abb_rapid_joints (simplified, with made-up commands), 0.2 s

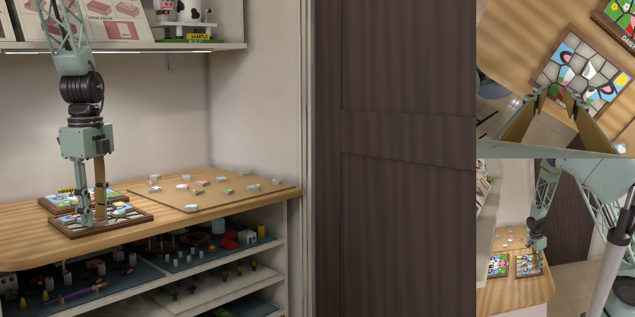R joints -37 31 128 0 21 101, 497 346 48, 0 0 -100, 90 44 0, 44. Torso joints 7. Base. Camera -5 -884 425, 62 76 -18, 77 -64 -3
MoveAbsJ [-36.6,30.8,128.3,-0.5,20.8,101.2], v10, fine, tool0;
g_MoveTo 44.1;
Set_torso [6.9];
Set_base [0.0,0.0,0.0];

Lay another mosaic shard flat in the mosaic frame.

MoveAbsJ [-36.7,31.1,128.5,-0.6,20.2,101.4], v20, fine, tool0;
g_MoveTo 34.4;
Set_base [0.2,0.0,0.0];
